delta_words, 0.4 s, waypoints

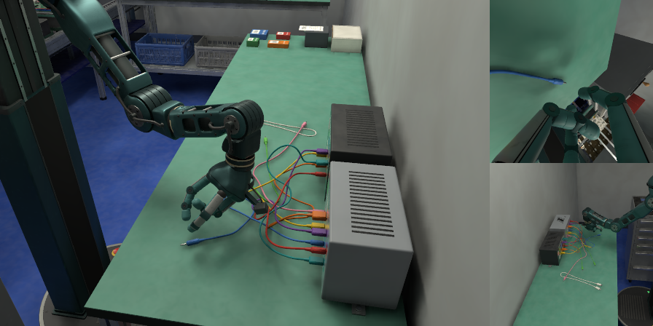R -110 579 645, -64 70 -31, -65 -71 -25, 32, tips 0 30 106, 19 11 152, -19 11 153. Base. Camera 1488, -1 56 83, 100 1 0

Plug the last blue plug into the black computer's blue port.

R right 6 down 50 near 2 tipaway 2 cw 7 tipleft 1 open 1t500500499i500500500m500500500 B500500500
